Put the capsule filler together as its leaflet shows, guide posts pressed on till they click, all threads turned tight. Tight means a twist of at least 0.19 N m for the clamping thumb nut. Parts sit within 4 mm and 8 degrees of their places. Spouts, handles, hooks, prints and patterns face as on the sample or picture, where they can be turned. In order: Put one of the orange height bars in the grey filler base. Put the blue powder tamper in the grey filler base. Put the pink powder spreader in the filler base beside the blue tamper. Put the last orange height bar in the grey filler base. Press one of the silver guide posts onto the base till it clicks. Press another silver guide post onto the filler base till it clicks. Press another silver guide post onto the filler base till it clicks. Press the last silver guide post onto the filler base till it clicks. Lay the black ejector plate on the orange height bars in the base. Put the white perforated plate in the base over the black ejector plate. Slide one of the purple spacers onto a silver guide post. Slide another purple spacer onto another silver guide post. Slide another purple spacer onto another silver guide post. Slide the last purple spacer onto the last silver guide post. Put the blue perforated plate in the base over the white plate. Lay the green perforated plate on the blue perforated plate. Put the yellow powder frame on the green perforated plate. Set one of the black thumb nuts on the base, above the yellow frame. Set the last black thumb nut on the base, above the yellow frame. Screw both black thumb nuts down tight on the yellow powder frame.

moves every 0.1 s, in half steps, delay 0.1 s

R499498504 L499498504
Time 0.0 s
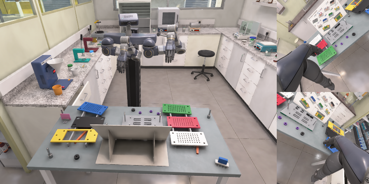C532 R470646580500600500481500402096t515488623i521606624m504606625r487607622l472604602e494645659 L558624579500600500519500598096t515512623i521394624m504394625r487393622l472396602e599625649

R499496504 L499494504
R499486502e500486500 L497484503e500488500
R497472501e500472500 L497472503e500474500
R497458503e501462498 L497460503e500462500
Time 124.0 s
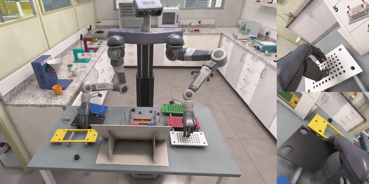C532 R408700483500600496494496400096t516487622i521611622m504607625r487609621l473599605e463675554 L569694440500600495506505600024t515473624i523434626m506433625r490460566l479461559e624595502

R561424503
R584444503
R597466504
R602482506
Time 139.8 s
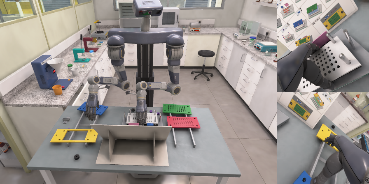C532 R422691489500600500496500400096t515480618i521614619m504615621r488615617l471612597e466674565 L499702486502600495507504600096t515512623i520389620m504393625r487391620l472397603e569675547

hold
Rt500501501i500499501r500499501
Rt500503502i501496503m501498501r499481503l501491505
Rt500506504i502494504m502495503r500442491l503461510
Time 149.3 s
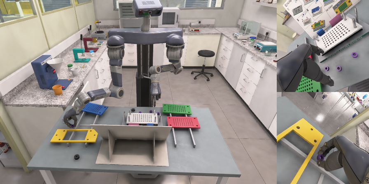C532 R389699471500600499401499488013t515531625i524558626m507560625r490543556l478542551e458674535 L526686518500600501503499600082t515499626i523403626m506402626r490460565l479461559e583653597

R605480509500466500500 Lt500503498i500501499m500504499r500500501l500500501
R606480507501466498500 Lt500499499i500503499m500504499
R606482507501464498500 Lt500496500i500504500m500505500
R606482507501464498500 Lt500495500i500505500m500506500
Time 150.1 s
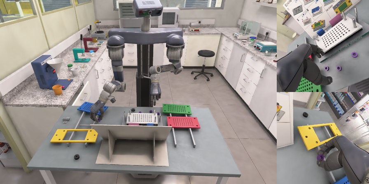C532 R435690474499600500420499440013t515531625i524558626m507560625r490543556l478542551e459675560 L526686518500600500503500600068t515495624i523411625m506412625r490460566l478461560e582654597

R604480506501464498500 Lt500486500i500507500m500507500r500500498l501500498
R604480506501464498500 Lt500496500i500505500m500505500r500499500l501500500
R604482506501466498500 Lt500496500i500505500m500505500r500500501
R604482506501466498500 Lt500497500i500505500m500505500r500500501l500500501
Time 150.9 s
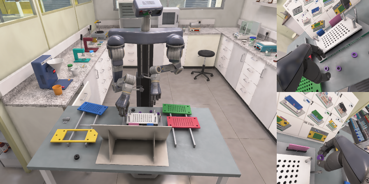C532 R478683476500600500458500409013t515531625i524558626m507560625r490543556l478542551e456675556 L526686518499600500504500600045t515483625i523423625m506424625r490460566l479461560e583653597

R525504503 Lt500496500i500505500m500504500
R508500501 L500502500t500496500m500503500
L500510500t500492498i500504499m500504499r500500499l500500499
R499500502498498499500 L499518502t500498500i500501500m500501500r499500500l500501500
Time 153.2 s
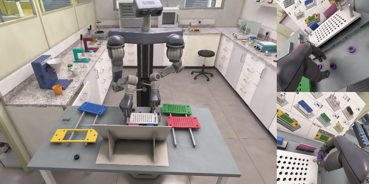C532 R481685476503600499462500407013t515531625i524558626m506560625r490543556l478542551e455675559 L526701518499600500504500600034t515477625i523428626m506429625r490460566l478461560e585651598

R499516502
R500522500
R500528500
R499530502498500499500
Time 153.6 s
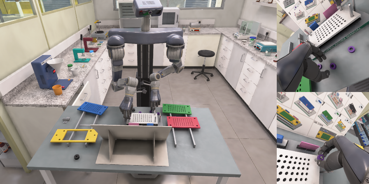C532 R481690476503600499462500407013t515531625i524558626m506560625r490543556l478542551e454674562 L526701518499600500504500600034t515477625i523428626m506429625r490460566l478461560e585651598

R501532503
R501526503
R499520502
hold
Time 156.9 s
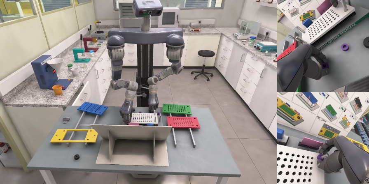C532 R481696476503600498462499407021t516530623i523563624m506569625r490541562l479540556e453674565 L522709519500600501504499600014t515470625i524442626m506440625r490460564l479461558e583653597

Rt499492502 Li499507498r500500497l501500497
Rt499491502i500505501
Rt499492501r500500502l500500502 Lm499506497r500500497l500500498
Rt499493501 Lr500500497l500500498
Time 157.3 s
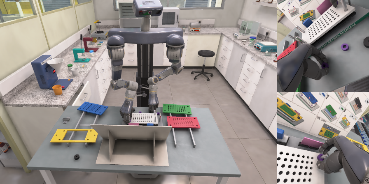C532 R481696476503600498462499407029t515526624i524569625m506570625r490541565l479539558e453674565 L522709519500600500504500600013t515469625i524442626m507440625r490460561l479461555e583653597

R500498500
R499482502 Lr500499498l500499498
R497458501500498500500
R491436507500492500500t501503500
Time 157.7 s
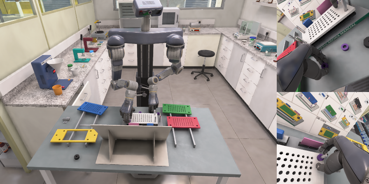C532 R481693477503600498462499407035t514520625i524569625m506570625r490540566l479539559e454674564 L522709518500600500504500600013t515469625i524442626m506440625r491460558l479460553e583653597

R480428514501484503500i500501500 L500500500m500506498r499499499l500499499
R471448521501474503500t501503499 L500480500
R463474525501468503500m500501500 L500456500t502488497i498506498m500505498l500499499
R460490528501466503500 L500430500t502490498i498505498m500505498r500499499l500499499
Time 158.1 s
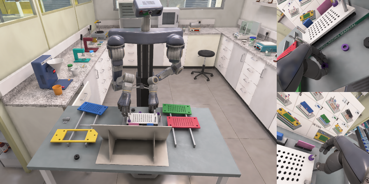C532 R476681480502600499477500403032t515523625i524570625m506570625r490540566l479539559e454674566 L522706518500600500503500600013t515469625i524442626m506440625r490459557l478459552e583653597

R462498529501464503500t500499500i500501500 L500412494r500498499
R464500527499466502500 L502410471500504500500
R465500526499470502500m500501500 L505420446500508500500t502488497i499506498
R472502519501476503500 L507444424500510500500t502489497
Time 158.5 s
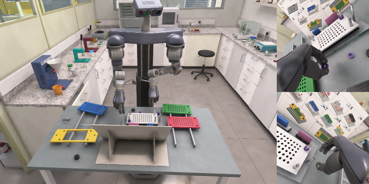C532 R468680486501600500502500400034t515523624i524571625m506571625r490540566l479539559e455671577 L522688514500600500505500600014t515470625i523442625m506440625r490457556l478458551e577659592

R481502512502482501500 L507470407500510500500i499505498
R492500505500490500500 L508486396500512500500
L510496397500512500500t501490497
L511498402498512499500
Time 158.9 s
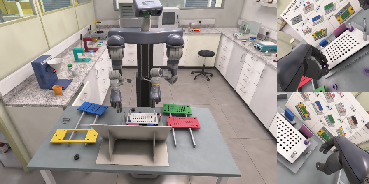C532 R464681488500600500514500401034t515522624i524571625m506572625r490540566l479539559e456670579 L524682493500600500514500599014t515470625i524442625m506440625r490457556l478458551e567672570

L508498409498510499500t501488497i499506499
L506504432500508500500t501487496i499507498m500506497
R499500502 L503510456t501488497i499506498m500505498
L503506480497502501500t501490497i499506498
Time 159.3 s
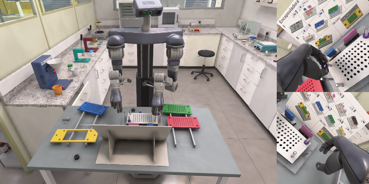C532 R464681488500600500514500401034t515522624i524571625m506572625r490540566l479539559e456670579 L526683475501600501521499598013t515469625i524442626m506440625r490457556l478458551e566675554

L501500496i499505498
hold
Lt501490498
hold
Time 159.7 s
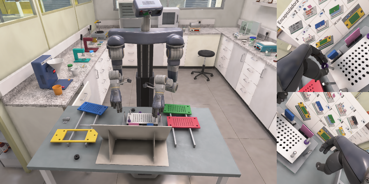C532 R464681488500600500514500401034t515522624i524571625m506572625r490540566l479539559e456670579 L526683474500600500521500598014t515470625i524442625m506440625r490457556l478458551e566675554

hold
L499506502499500502500
L499510504497500503500
L499512504
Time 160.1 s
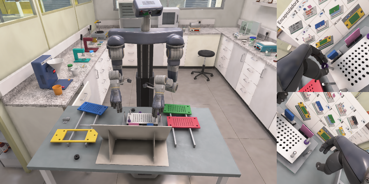C532 R464681488500600500514500401034t515522624i524571625m506572625r490540566l479539559e456670579 L526684474499600499521501598014t515470625i524442625m506440625r490457556l478458551e566675557

L501510503
L502512501
L499514502
L499522502
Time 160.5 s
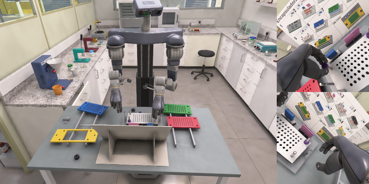C532 R464681488500600500514500401034t515522624i524571625m506572625r490540566l479539559e456670579 L526687474499600498521502598014t515470625i524442625m506440625r490457556l478458551e566674559

L501528503
L501530503
L501530503
L501526503
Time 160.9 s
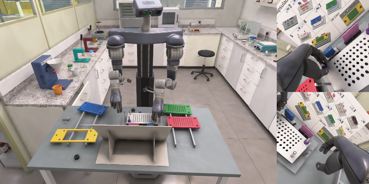C532 R464681488500600500514500401034t515522624i524571625m506572625r490540566l479539559e456670579 L526693474499600498521502598014t515470625i524442625m506440625r490457556l478458551e565673564

L499518502
L499510502t502489497i499504499
hold
Lt503487497i499505499
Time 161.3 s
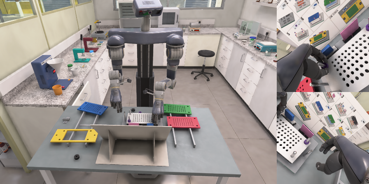C532 R464681488500600500514500401034t515522624i524571625m506572625r490540566l479539559e456670579 L526696474499600498521502598014t515470625i524442625m506440625r490457556l478458551e565673565

Li499507498m500506497
L500500500t503486496m500507497
hold
hold
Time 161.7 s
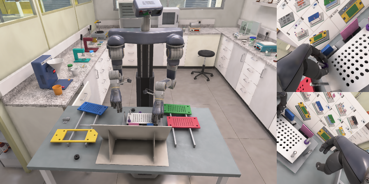C532 R464681488500600500514500401034t515522624i524571625m506572625r490540566l479539559e456670579 L526696474499600498521502598013t515469625i524442626m507440625r490457556l478458551e565673565

hold
hold
Lt501491498i499504499m499504499
Lt500498500i500501500m500501500
Lt500501500i500499500m500499500
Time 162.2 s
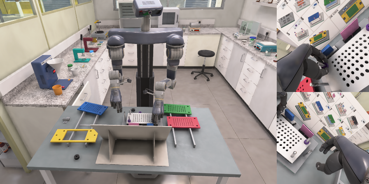C532 R464681488500600500514500401034t515522624i524571625m506572625r490540566l479539559e456670579 L526696474499600498521502598014t515469625i525442626m506439625r490457556l478458551e565673565

Lt500503500i500498500m501498500
Lt500504499i500497499m500497499
Lt500505500i500493500m500495500r500500501l500500501
Lt500508500i499490500m500493500r500501502l500502504
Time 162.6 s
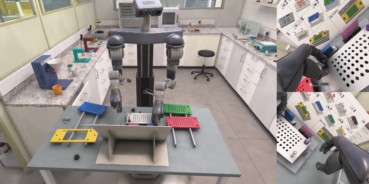C532 R464681488500600500514500401034t515522624i524571625m506572625r490540566l479539559e456670579 L526696474499600498521502598019t515472624i525439626m507437625r490457556l478458551e565673565

Lt500507500i499492500m500495500r500502506l500501503
Lt500506500r500501504l501502505
Lt500504500l500500503
Lr500502503l500500503
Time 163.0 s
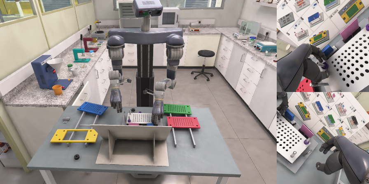C532 R464681488500600500514500401034t515522624i524571625m506572625r490540566l479539559e456670579 L526696474499600498521502598033t515479624i524431626m507431625r490459561l478460556e565673565

Lt500501500r500502504l500500502
hold
Lt500499500r500500502l501500501
Lr500499501l501500501
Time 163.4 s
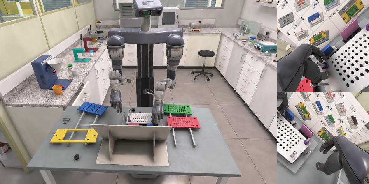C532 R464681488500600500514500401034t515522624i524571625m506572625r490540566l479539559e456670579 L526696474499600498521502598034t515480624i524430626m507431625r490461565l478460558e565673565

R501496503 L501498503r500499501
R501486503e500486500 L502486501t500498500l500501501e499486502
R499470502e500468500 L500468500t500497500e500468500
R499456502e501460498 L499456502e501458498
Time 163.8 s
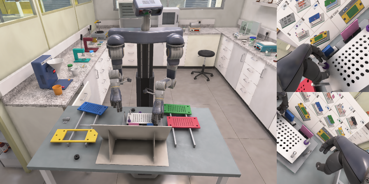C532 R464677488500600500514500401034t515522624i524571625m506572625r490540566l479539559e456667578 L526693474499600498521502598032t515478624i524430626m507431625r490460566l478461559e565670565

R501452503e500462494 L499454502e501460498
R501456503e500462494 L501456503e501460498
R500468500e499458504 L501466503e500460504
R500484500e499472508 L499484502e500474506
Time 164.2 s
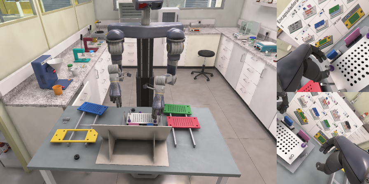C532 R464668488500600500514500401034t515522624i524571625m506572625r490540566l479539559e456658578 L526683474499600498521502598030t515476624i524430626m507431625r490460566l478461559e565661565

R501496503
hold
L502498501
hold
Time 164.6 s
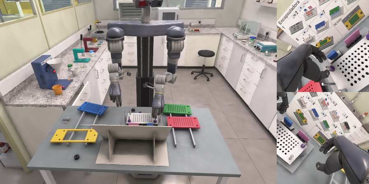C532 R464668488500600500514500401034t515522624i524571625m506572625r490540566l479539559e456657579 L526683474499600498521502598030t515476624i524430626m507431625r490460566l478461559e565660565

R501500503 L501496503
R510504508500494500500 L505486508500502500500
R518512515500484500500 L513476516500506500500i500501500
R528520521500476500500 L530480534500512500500
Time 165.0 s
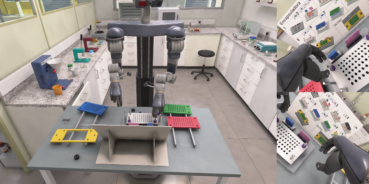C532 R466669489500600500519500402034t515522624i524571625m506572625r490540566l479539559e455656581 L527681475499600498523502597030t515476624i524430626m507431625r490460566l478461559e564660566

R539524527500470500500 L547492551501520498500
R544526531500464500500 L558500564501524498500
R544528531500462500500 L560500569501526498500
R545530529498464499500 L559500564501526498500t500499500
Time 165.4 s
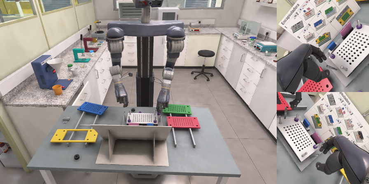C532 R475675495499600501544501410034t515522624i524571625m506572625r490540566l479539559e451652588 L539680488499600499539501592030t515476624i524431626m507431625r490460566l478461559e561653584

R545530529498464499500 L553502558501524498500
R545530529500462500500 L543502546501520498500
R543530529500462500500 L531502533503514499500
R543530529501464498500 L517500519502508501500
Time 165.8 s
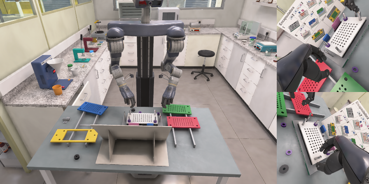C532 R485682502499600500567500426034t515522624i524571625m506572625r490540566l479539559e446650591 L548680498500600499552500585029t516475624i524431626m507431625r490460566l478461559e559646594

R545530529501464498500
R545530529500464500500
R543532529500464500500
R541540528500466500500
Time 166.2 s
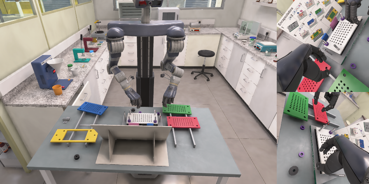C532 R494689508500600500585500447034t515522624i524571625m506572625r490540566l479539559e442650589 L549680499500600500553500584029t516475624i524431626m507431625r490460566l478461559e559646594

R538550525500470500500
R524552515500480500500
R511548506501492498500 L500500500
R501530503
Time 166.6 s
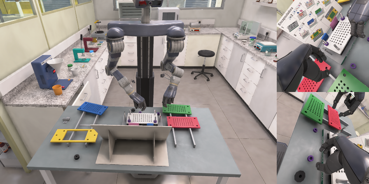C532 R500700512500600500592500461034t515522624i524571625m506572625r490540566l479539559e440650587 L549680499500600500553500585029t516475624i524431626m507431625r490460566l478461559e559646594

R499510502500500500500
R499500502
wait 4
R501500498
hold
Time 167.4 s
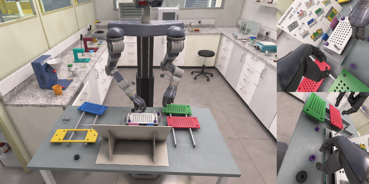C532 R500701512500600500592500461034t515522624i524571625m506572625r490540566l479539559e440650587 L549680499500600500553500585029t516475624i524431626m507431625r490460566l478461559e559646594

hold
hold
R500510511
R501522520
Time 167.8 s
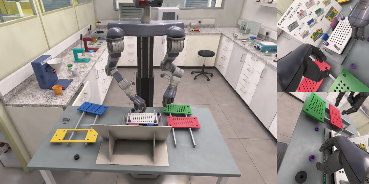C532 R500702512500600500592500461034t515522624i524571625m506572625r490540566l479539559e440650587 L549680499500600500553500585029t516475624i524431626m507431625r490460566l478461559e559646594

R501528520
R501528513500498500500
R502526507
R501522503
